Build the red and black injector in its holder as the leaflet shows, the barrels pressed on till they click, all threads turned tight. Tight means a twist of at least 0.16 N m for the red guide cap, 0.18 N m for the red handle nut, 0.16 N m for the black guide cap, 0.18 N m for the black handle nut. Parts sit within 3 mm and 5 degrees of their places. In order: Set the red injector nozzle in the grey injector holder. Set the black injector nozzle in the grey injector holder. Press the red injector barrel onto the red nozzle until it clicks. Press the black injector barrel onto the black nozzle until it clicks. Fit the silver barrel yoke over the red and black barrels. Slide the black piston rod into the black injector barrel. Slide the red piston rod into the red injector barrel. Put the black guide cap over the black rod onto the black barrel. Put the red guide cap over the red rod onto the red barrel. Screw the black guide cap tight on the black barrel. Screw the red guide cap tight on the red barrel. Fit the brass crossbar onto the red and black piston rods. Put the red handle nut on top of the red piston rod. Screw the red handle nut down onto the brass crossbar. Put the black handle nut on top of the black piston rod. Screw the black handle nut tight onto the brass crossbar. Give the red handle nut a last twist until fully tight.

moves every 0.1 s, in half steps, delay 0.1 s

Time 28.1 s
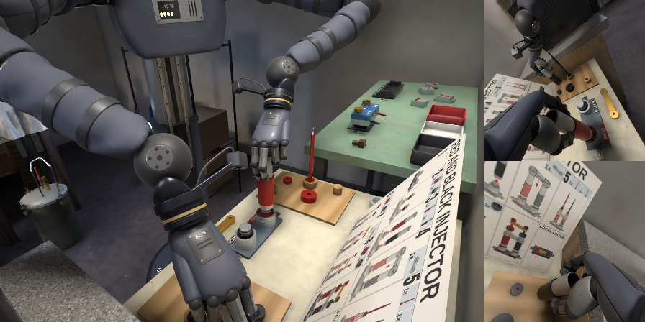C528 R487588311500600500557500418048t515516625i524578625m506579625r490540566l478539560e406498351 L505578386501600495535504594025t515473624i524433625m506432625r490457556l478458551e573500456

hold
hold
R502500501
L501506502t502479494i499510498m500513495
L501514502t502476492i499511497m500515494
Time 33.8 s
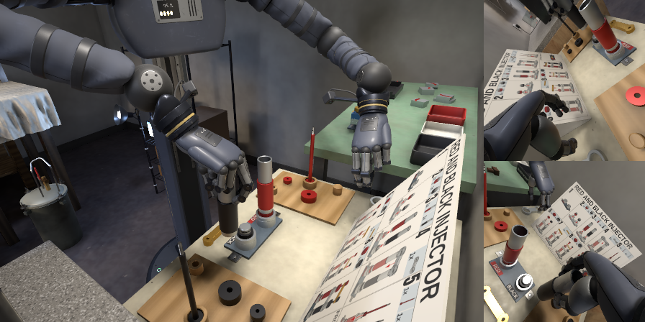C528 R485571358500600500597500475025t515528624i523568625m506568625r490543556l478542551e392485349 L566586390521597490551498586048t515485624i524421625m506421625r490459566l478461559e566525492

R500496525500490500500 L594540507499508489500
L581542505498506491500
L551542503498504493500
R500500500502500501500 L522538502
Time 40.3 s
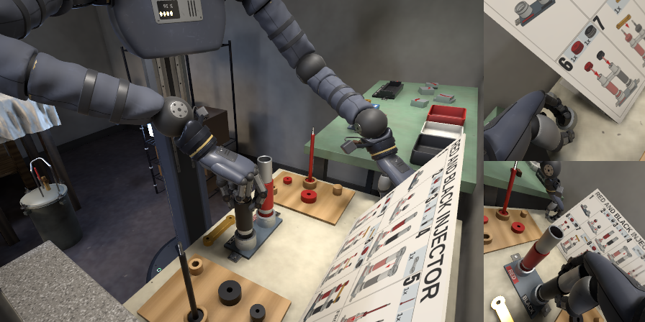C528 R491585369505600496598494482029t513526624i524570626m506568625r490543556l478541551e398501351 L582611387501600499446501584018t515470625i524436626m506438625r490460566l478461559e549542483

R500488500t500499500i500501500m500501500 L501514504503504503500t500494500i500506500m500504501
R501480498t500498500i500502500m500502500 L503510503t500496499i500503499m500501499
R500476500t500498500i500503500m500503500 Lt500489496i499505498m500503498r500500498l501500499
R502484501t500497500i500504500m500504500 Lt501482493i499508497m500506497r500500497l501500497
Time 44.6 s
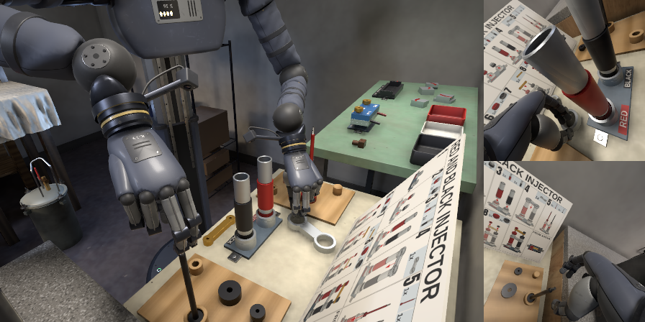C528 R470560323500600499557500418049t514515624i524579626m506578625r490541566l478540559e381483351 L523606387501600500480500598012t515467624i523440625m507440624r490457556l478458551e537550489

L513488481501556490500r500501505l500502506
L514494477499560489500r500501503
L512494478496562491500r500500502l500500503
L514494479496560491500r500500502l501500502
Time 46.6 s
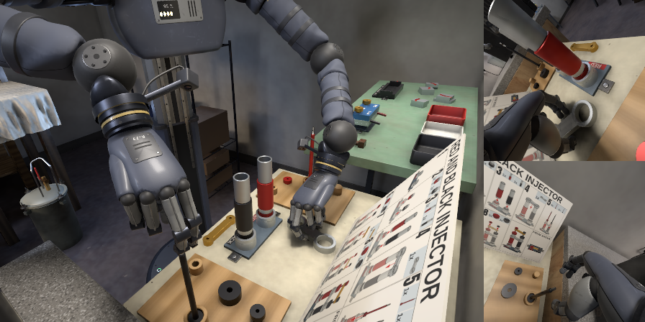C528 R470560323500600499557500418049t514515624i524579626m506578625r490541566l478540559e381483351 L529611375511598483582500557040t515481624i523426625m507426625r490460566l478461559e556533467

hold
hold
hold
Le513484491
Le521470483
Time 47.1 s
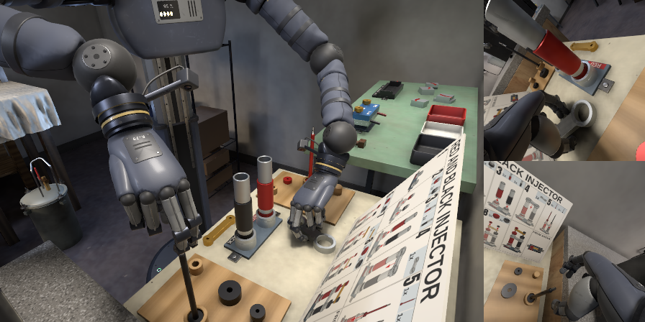C528 R470560323500600500557500418049t514515624i524579626m506578625r490541566l478540559e381483351 L529612375511598483582500557040t515481624i523426625m507426625r490460566l478461559e556534466

Le522466479
Le520468479
L500498500e518468478
Le516468477
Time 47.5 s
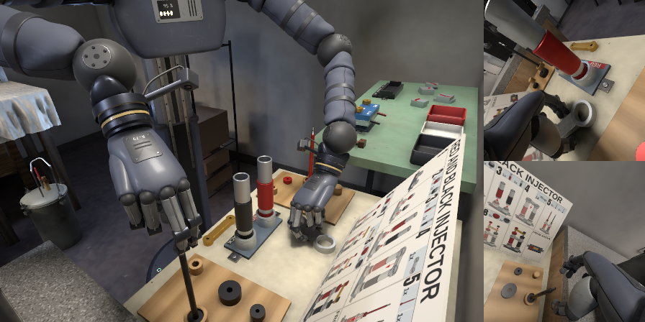C528 R471560323500600499557500418049t514515624i524579626m506578625r490541566l478540559e381483351 L529612375511598483582500557040t515481624i523426625m507426625r490460566l478461559e561527462

Le515468475
Le510474478
L500500500
hold
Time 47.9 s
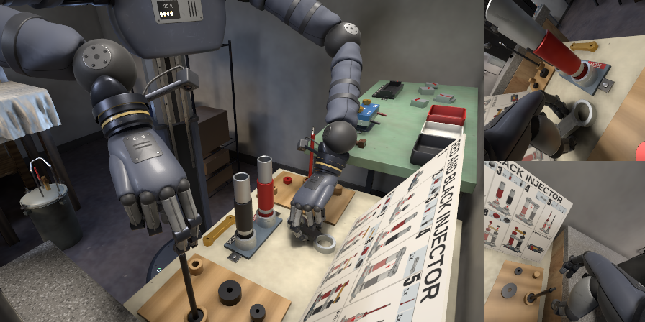C528 R471560323500600500557500418049t514515624i524579626m506578625r490541566l478540559e381483351 L529611375512598483582500557040t515481624i523426625m507426625r490460566l478461559e564520457

hold
hold
R511482505t501505500i499494499m501496500 Lt500493500i500506500m500505500
R525460509 L500502500501498498500t500490500i500510500
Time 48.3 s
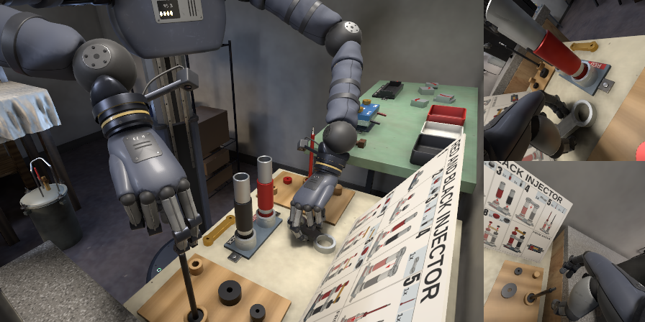C528 R470560323500600499557500418049t514515624i524579626m506578625r490541566l478540559e381483351 L529611375511598483582500557040t515481624i523426625m507426625r490460566l478461559e564520457

R539440510i500495500m500496500 Lt500496500i500506500m500505500
R546430512i500500501m500499500e534464490 Lt500497500i500504500m500505500
R548424515t500508499i500497500m500497499r500500499l501500499 Lt500502500i500499500m500505500
R546428514502500501500t500502500i500499500m500499500r499500500l501499500 Lt501494499i500503499m500502499r500500499
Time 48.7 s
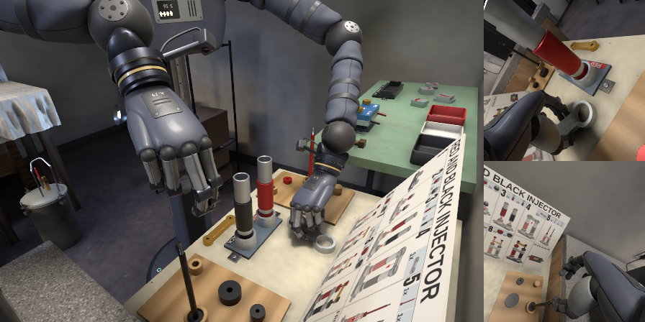C528 R479546325500600499557499418039t515520624i524573626m506574625r490541566l478540559e386478349 L529612375512598483582500558026t515474624i523433625m507433625r490460566l478461559e564519457

R534444511t500508499i499494499m500495499r500500499l500500499 Lt501486496i499507498m499504498r500500497l501500497
R523462506t500498501i500501500m500500501r500500501l500500501 L500496500t502480494i499509498m499506497
R510482503 L500476500m499507497r500500497
R502494501 L500452500500498500500i499510498m500508497r500500497l501500498
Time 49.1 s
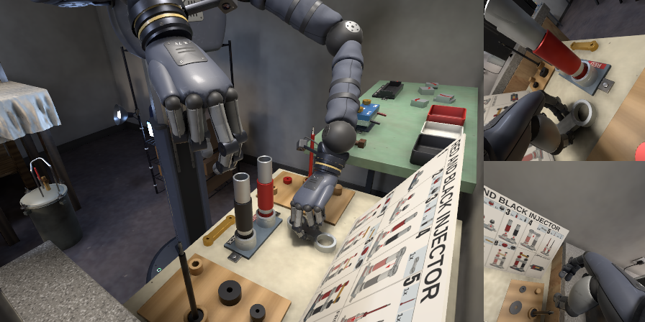C528 R486536327500600500557500418029t515526624i523569625m506570624r490540565l479539559e392472349 L529612375512598483582500558023t515472624i523433625m506433625r490460563l479461557e564519457

Rt500498500 L495432495499490502500i499511497l501499498
L490424489500480500500r500500497l500500498
L485436486502470501500t501483495i499510497l500500498
L482454481502462501500r500499497l500500498
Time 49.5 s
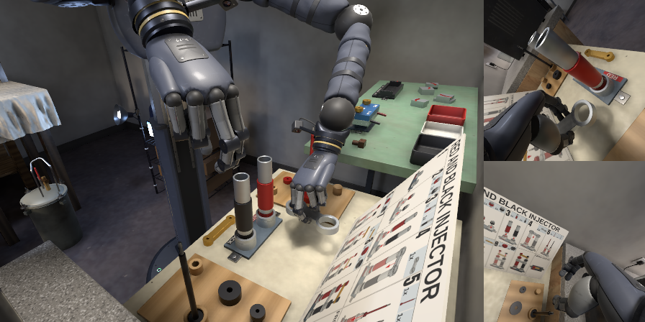C528 R486535327500600500557500418036t515522624i524572625m506572625r490540566l479539560e392472349 L528596373514598484575500566023t515472624i524434625m506434625r490460560l479460554e570510458

L480462476500458500500
L479458471500448500500l500499498
L477450469500438500500r499499498
L475446470500434500500
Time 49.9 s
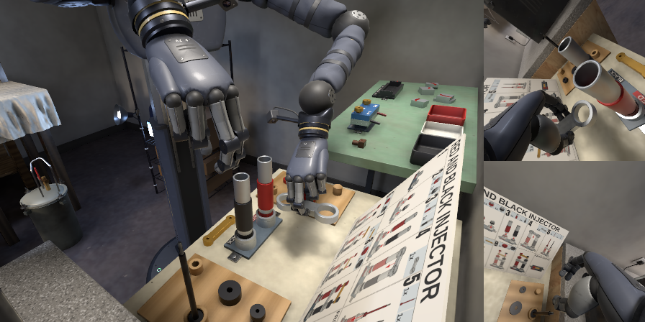C528 R486535327500600500557500418036t515521624i524572625m506572625r490540566l479539560e392472349 L524587368518598491547499588023t514472624i524434625m507433625r490459557l479460552e568514458

L471446476498432499500
L471446484498432499500t502483495r500498499l500499499
L469446492500434500500
L468448502501434498500
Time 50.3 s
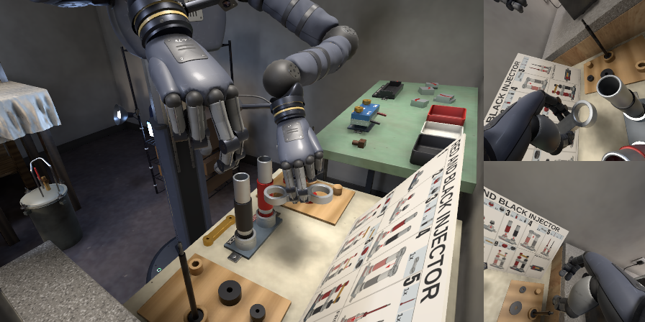C528 R486535327500600500557500418036t515521624i524572625m506572625r490540566l479539560e392472349 L518575364520598500498500600023t514472624i524434625m507433625r490457556l478459551e560522453

L468448510501434498500e449514445
L466448518502434501500e447508444
L467448522502434501500e444508446
L471458521502444499500
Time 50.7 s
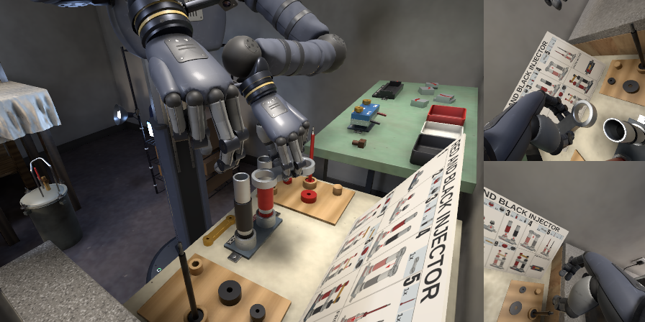C528 R486535327500600500557500418036t515521624i524572625m506572625r490540566l479539560e392472349 L512565366518598508455500589023t514472624i524434625m507433625r490457555l478458550e550525442

L475468516502458499500e471480455
L478474513502464501500e508418438
L487488511502470499500e516410442
L495510509502478499500e502456469
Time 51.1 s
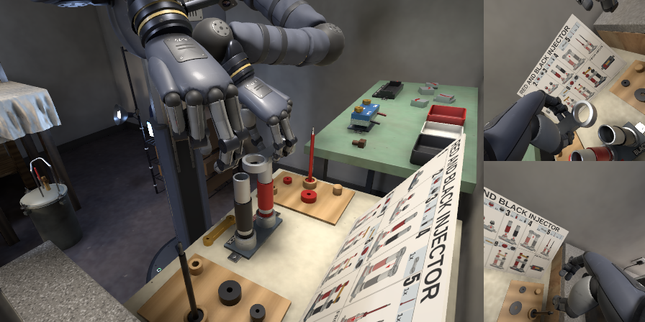C528 R486535327500600500557500418036t515521624i524572625m506572625r490540566l479539560e392472349 L506557370513598514426500568023t514472624i524434625m507433625r490457555l478458550e544519431

L494518507502488501500e494490490
hold
L499502502
hold
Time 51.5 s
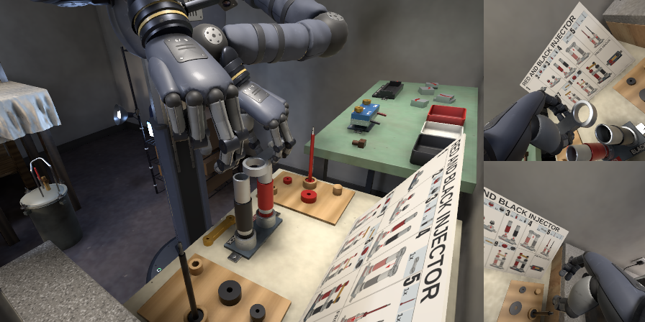C528 R486535327500600500557500418036t515521624i524572625m506572625r490540566l479539560e392472349 L505559372512598516419500559023t514472624i524434625m507433625r490457555l478458550e544513427

hold
L490502508500498500500e500490494
L472506519499496502500e495478482
L464510526499496502500e491480481
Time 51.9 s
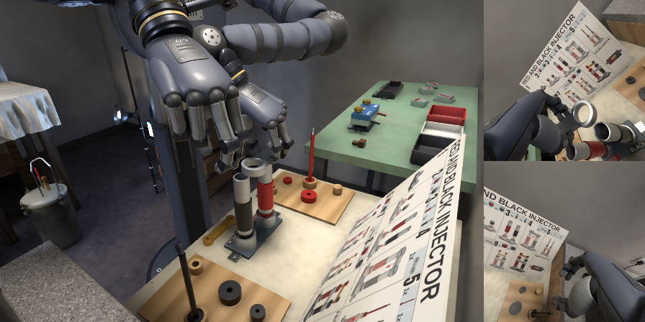C528 R486535327500600500557500418036t515521624i524572625m506572625r490540566l479539560e392472349 L504560373512598517419500558023t514472624i524434625m507433625r490457555l478458550e544512426

L468516520498496499500e487494486
L480520513e489500493
L492524506e495498497
L499524502e499496498
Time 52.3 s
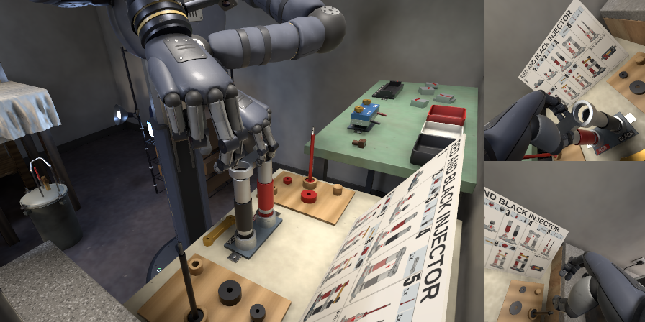C528 R486535327500600500557500418036t515521624i524572625m506572625r490540566l479539560e392472349 L498564377511598516418501557023t514472624i524434625m507433625r490457555l478458550e542510423

L502524501t503483495i498511497e501496498
L500528500e498502499
L500534500e495512503
L499538502e495514505
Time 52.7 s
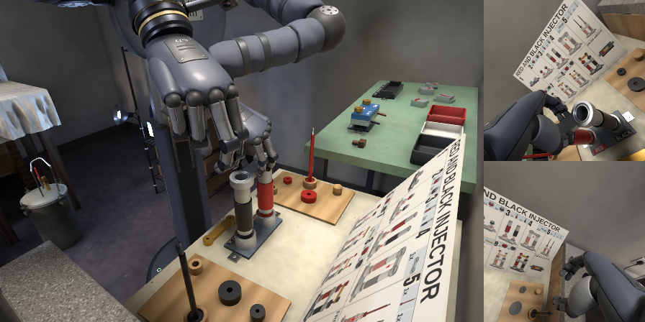C528 R486535327500600500557500418036t515521624i524572625m506572625r490540566l479539560e392472348 L498569377511598516418500557023t515472624i523434625m507434625r490457555l478458550e541510423

L499538502t503486496i499509497m500506498
L499534502t503489498i499508498m500505499
L500528500
L500518500t502488497
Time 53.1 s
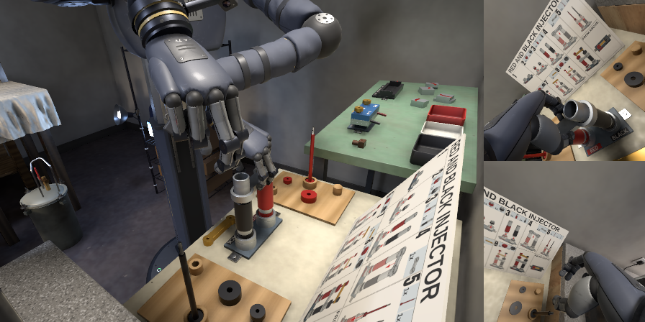C528 R486535327500600500557500418036t515521624i524572625m506572625r490540566l479539560e392472348 L498578377511598516418500557023t515473624i523434625m507434625r490457555l478458550e540513424

Li499507498
Lt502486496m499505498
Lt502485496i499509498m499506498
Lt503482495i499510497m499507497
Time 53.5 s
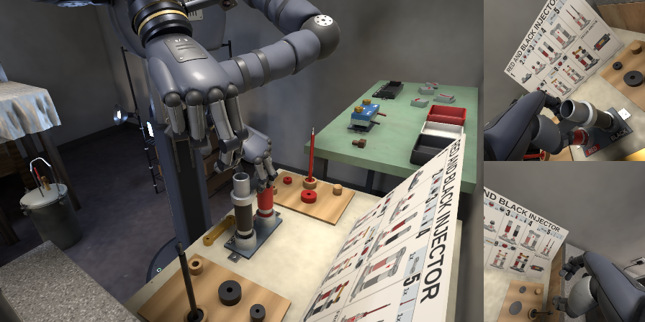C528 R486535327500600500557500418036t515521624i524572625m506572625r490540566l479539560e392472349 L498579377512598516418501557023t515472624i523434625m506434625r490457555l478458550e539514424

Le499520512
Le494552531
Le486572544
Le477574548
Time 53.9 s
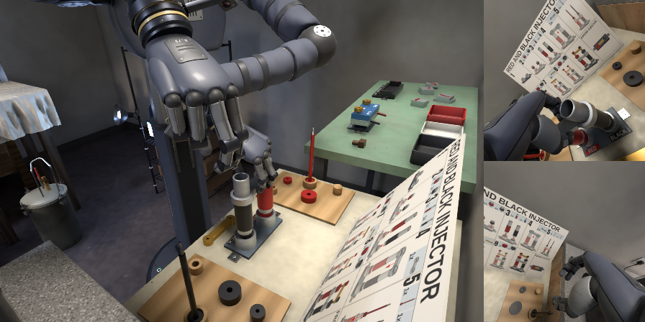C528 R486535327500600500557500418036t515521624i524572625m506572625r490540566l479539560e392472349 L498579377511598516418500557023t515472624i523435625m506434625r490457555l478458550e538519427

Le470572548
L500502500500500500500e462568548
Le456562546
Le450556547
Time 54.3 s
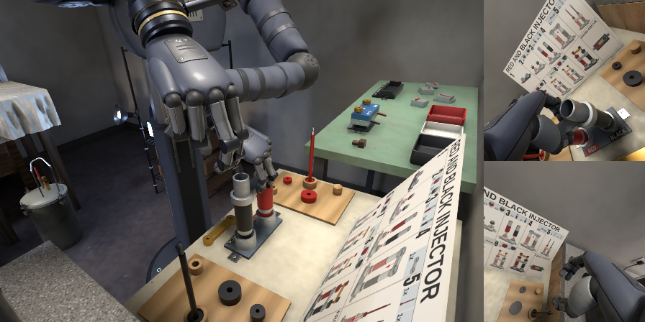C528 R486535327500600500557500418036t515521624i524572625m506572625r490540566l479539560e392472349 L498579377511598516418500557023t515472624i523435625m506434625r490457555l478458550e532535437

Le444554545
Le439550544
Le433544542
Le427536540
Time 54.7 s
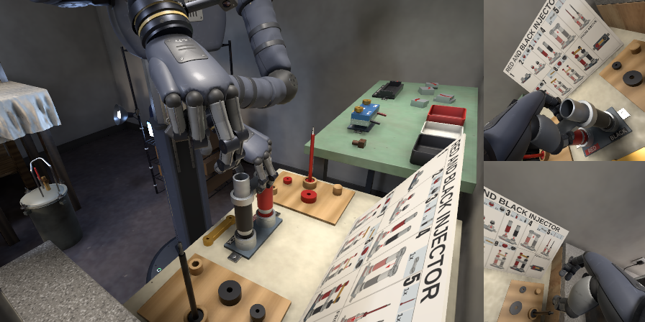C528 R486535327500600500557500418036t515521624i524572625m506572625r490540566l479539560e392472349 L498579377511598516418500557023t515472624i523435625m506434624r490457555l478458550e520546447

Le447522529
hold
hold
hold
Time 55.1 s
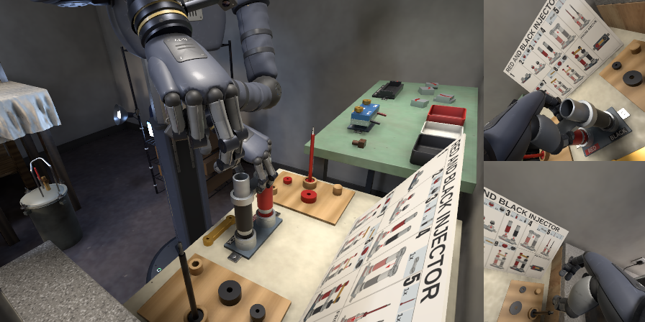C528 R486535327500600500557500418036t515521624i524572625m506572625r490540566l479539560e392472348 L498579377511598516418500557023t515472624i523435625m506434624r490457555l478458550e510551452

Le516496494
Le543484480
Le558474470
Lt502488497i499507498m500504499e559466466
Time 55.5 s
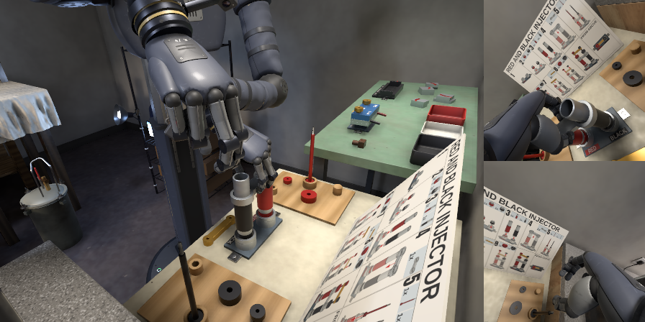C528 R486535327500600500557500418036t515521624i524572625m506572625r490540566l479539560e392472349 L498579377511598516418501557023t515472624i523435625m506434624r490457555l478458550e514549450

Lt502487497i499508498e555462465
Rt500502500i500499500m500498500 Le551460466
R492514498t500505500i500496500m500495500 Lt501494498i499504499m500502499e533472476
R481532493t500505500m500495500 L499500502t500501500i500499500m500500499
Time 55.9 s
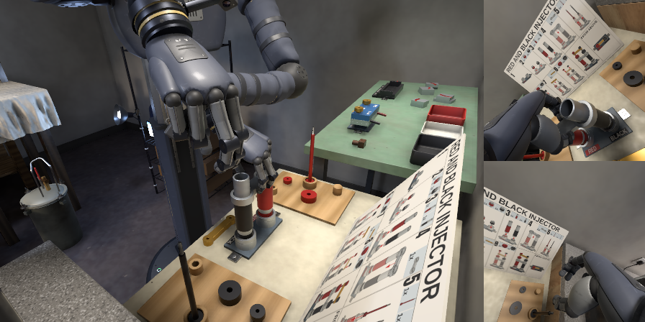C528 R486535327500600500557500418034t515522624i524572625m506571625r490540566l479539560e392472349 L498579377512598516418501557023t514473624i523435625m506434625r490457555l478458550e526541443

R468552489t500505500i500496500m500495500e472518503 L499498502t500502500i500498500m500498500
R456568488t500501500i500498500m500499500e468524504 Lt500502500i500497500m500497500
R452574487t500505499i500497500m500497499r500500499l500500499 L500496500t500503500i500496500m500496500
R454574488t499500500i500499500m500499500r500499500l500499500 Lt500506500i500494500m500495500r500501502l500501501
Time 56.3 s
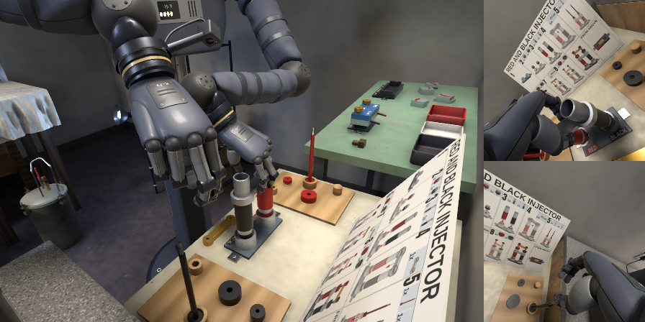C528 R478548325500600500557500418025t515527624i524567625m506566625r490540566l479539560e387476349 L498579377511598516418500557029t514475624i523432625m506431625r490457555l478458550e528540441

R464558488t500507498i500497499m500496499r500500499l500500499 L497484497499502502500r500502506l501502505e535450462
R475540491t500499500i500499500m499500500r500500501l501500500 L499470498500500500500m500497501r500502504l500501504e564406432
R487524494t501507498i500496499m500497499r500500499l500500499 L506458500r500503504l500500504e555402436
Rt501512497i499494499m500495498r500500497l500500497 L504452501r500502504l501501504e538416450
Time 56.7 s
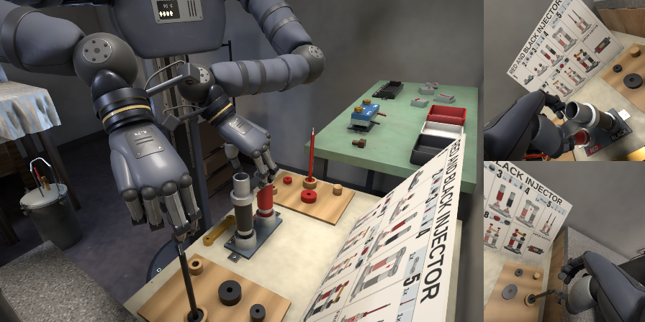C528 R471560323500600500557500418018t515531623i524565625m506564625r490540566l479539559e382482351 L498575377512598515418501557039t514480624i523426625m506426625r490459560l478460555e535530434

R499500502t500497501i500501501m500501501r500500501l500500501 L503444505501504502500t501500500l501501504e532426465
R499498502r500500502 L509436513501514502500e539440486
Rl500500502 L519444522499530502500r500500502l500500502e553452510
L530472533499548504500e574462541
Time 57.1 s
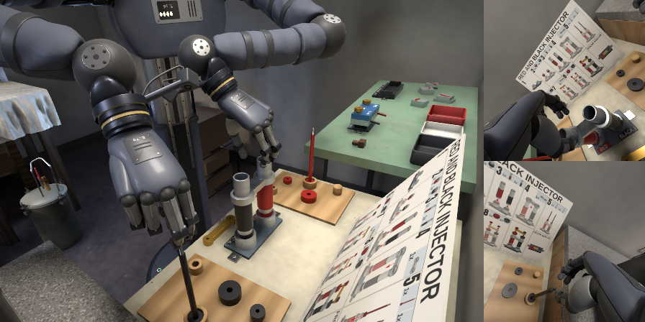C528 R471560323500600500557500418019t515531624i524565626m506564625r490540566l479539560e381483351 L499562379512598515422500563039t515481624i523426625m506426625r490461564l479461559e543514427

L539492541498558506500r500499501e586466565
L539500546498562506500r500499501e588466580
L537500547498564506500e585462591
L537500545498564506500e580458602
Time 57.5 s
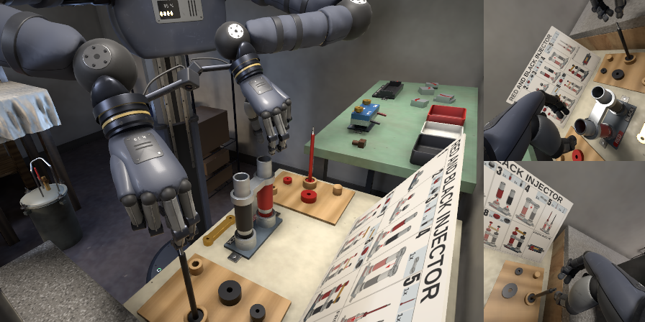C528 R471560323500600500557500418021t515529624i524565626m506564625r490540566l478539560e381483351 L506560386513599509452499588039t515481624i523426625m506426625r490460566l478461560e561506439

L537500545498564506500e570454610
L538500543500564506500
L540500544500562506500
L540500544500562506500
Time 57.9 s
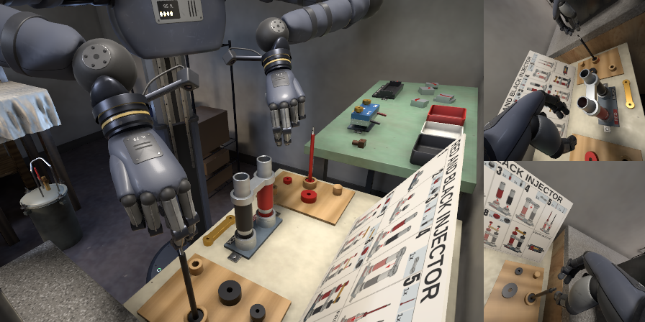C528 R471560323500600500557500418021t515529624i524565626m506564625r490540566l478539560e381483351 L516560397512599501505498600039t515481624i523426625m506426625r490460566l478461560e576496462

L538500543502562507500
L537500539503560505500
L534500536503556505500
L531500531503550505500e504450532
